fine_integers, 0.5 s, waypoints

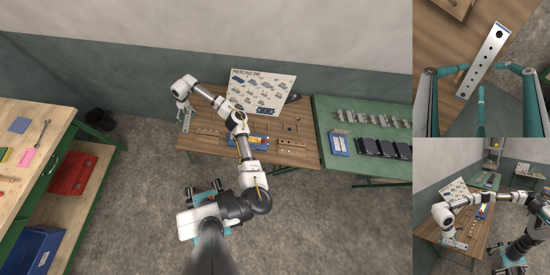R 691 -9 41, 0 2 -100, 36 93 1, 70, tips 0 -42 199, 36 21 199, -36 21 199. Base. Camera 139 -20 938, 36 -10 -93, -26 -97 0
69063,-908,4131,-5794,-30817,-238,7024,0,-4176,19935,3599,2079,19922,-3569,2066,19939,0,0,0

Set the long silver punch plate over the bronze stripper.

69068,-988,1218,-5776,-30836,-152,7050,0,-4197,19937,3611,2076,19916,-3523,2032,19936,2,-15,-1
